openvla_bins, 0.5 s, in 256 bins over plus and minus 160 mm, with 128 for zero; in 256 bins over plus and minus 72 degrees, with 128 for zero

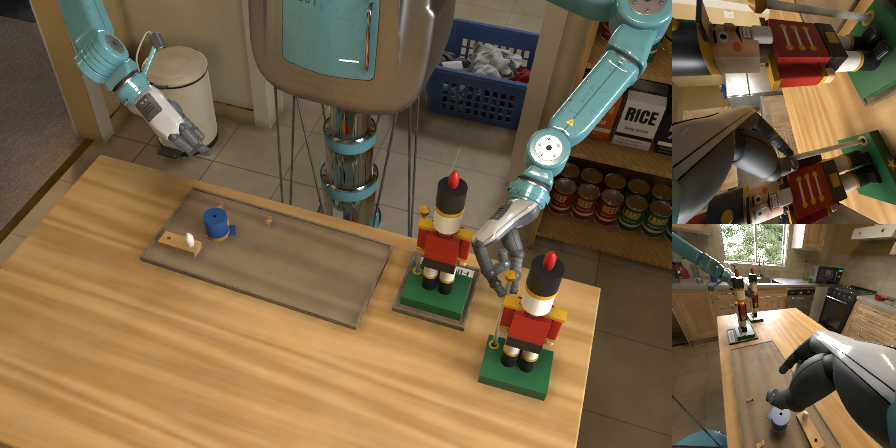R -242 -147 1306, 53 39 75, 39 67 -63, 17, tips 15 24 125, 15 70 126, 6 43 74. L 268 100 1144, 19 98 2, 96 -19 19, 0, tips 15 -35 124, 16 -54 126, 7 -44 64. Base. Camera 1972, -1 -68 -73

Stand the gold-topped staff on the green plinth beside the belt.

128 128 128 128 128 128 46 128 128 128 128 128 128 128 128 128 128 131 131 128 128 128 0 128 128 128 128 128 128 128 128 128 128 128 128
